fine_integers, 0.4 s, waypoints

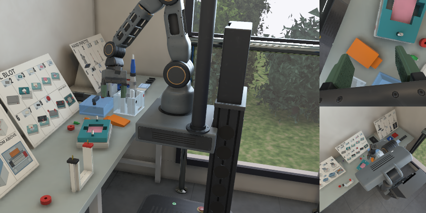R 320 76 144, -12 36 -93, 75 64 15, 73. Base. Camera -199 1250 605, 24 -90 -37, -96 -27 4
31963,7596,14425,-11572,-26080,-4133,7327,0,0,0

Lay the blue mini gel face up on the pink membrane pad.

29765,-2214,16464,-6123,-29485,-2690,7327,8,0,-2
